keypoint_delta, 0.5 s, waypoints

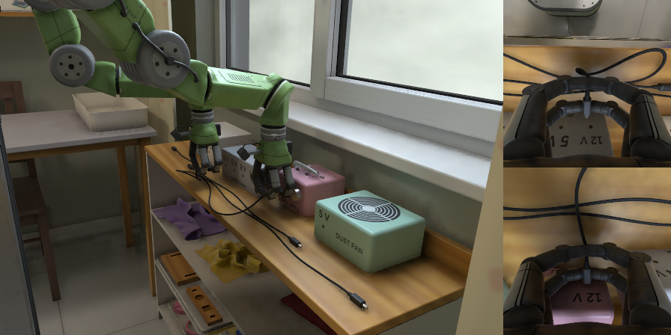R 52 406 950, 0 100 0, -51 0 86, 0, tips 18 -6 129, 18 4 130, -18 11 130, -18 -12 130. L -125 405 1118, 2 100 2, -48 0 88, 0, tips 18 6 130, 18 -4 129, -18 -11 130, -18 12 130. Base. Camera 436, 0 33 94, 100 -1 0

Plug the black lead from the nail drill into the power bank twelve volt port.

R507498509502500501502500501t500513490i500478483m500477483r500524483 L499500501501500500501500500t500486489i500522482m500523484r500477485 B500500500
